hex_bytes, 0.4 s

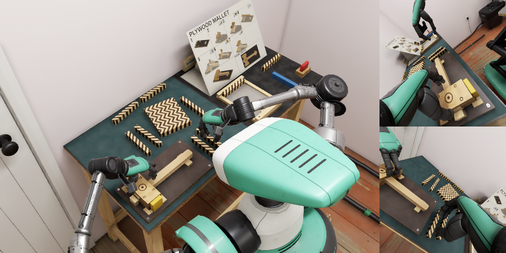R 71 963 803, 0 100 0, -76 0 65, 26, tips 15 26 125, 24 67 125, 6 67 125, -10 40 66, -22 39 60. L -161 1028 655, 2 100 1, -69 3 -72, 69, tips 15 -4 124, 24 -87 126, 6 -89 125, -10 -41 62, -22 -39 56. Base. Camera 1116, 0 75 66, 100 0 0

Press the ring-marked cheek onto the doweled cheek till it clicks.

800800800800800800BC08008008008008008008008008008008008008008008007FD7E651E8008008005187FF7F480080180E80180080C7F88017FF8197FB7FF80F800800800
